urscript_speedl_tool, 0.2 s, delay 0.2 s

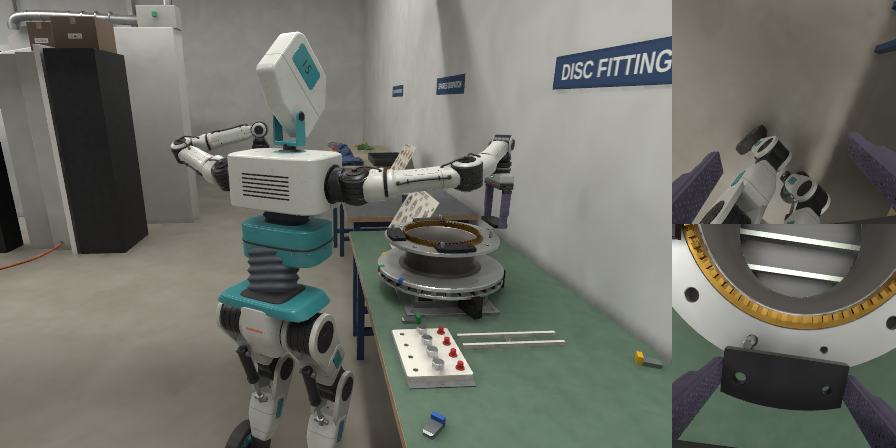R 546 401 1412, -1 100 -1, -4 1 100, 120. L -296 364 1678, 0 100 0, 86 0 51, 128. Base. Camera 665, 0 28 96, 100 1 0

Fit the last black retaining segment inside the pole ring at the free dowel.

speedl(in_tool([0.053, 0.004, 0.019, 0.02, -0.01, 0.01]), a=5) # right
rq_move(56) # right
speedl(in_tool([0.000, 0.000, 0.000, 0.00, 0.00, 0.00]), a=5) # left
rq_move(0) # left
set_base([0.000, 0.000, 0.00])
